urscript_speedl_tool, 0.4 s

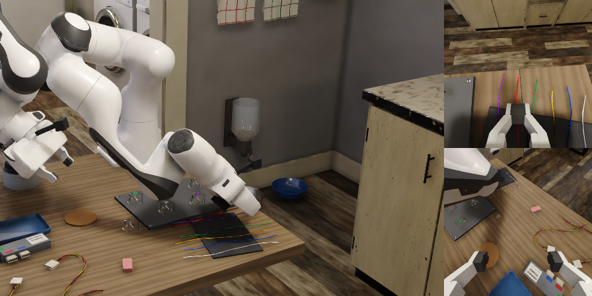R -352 751 1579, 75 64 -15, -19 -1 -98, 80. L 95 885 1696, 59 73 33, 49 0 -87, 0. Camera 1823, 2 40 92, 100 -4 0

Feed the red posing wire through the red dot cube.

speedl(in_tool([0.000, 0.000, 0.000, 0.00, 0.00, 0.00]), a=5) # right
rq_move(0) # right
speedl(in_tool([0.000, 0.000, 0.000, 0.00, 0.00, 0.00]), a=5) # left
rq_move(250) # left
